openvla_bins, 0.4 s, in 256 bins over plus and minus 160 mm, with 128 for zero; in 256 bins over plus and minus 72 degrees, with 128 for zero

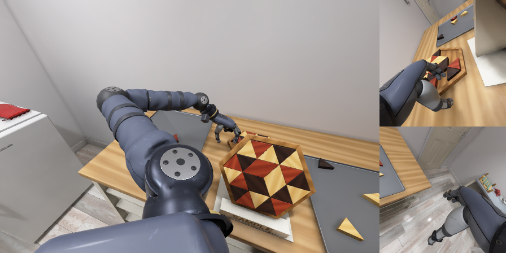R 577 269 -49, 0 80 61, 98 -11 14, 96, tips 15 -12 123, 21 106 124, 4 106 125, -13 107 122, -28 104 102. L 171 63 654, 14 84 52, -99 7 15, 55, tips 14 -12 125, 24 -82 126, 6 -82 126, -10 -41 64, -21 -39 58. Base. Head 80 37. Camera 526, 0 -80 -60

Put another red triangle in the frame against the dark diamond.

128 128 128 128 128 128 255 128 128 128 128 128 128 128 128 128 128 128 128 128 128 128 48 112 149 134 148 150 147 128 128 128 128 128 128 128 128 128 128 129 129 128 128 128 128 128 128 128 128
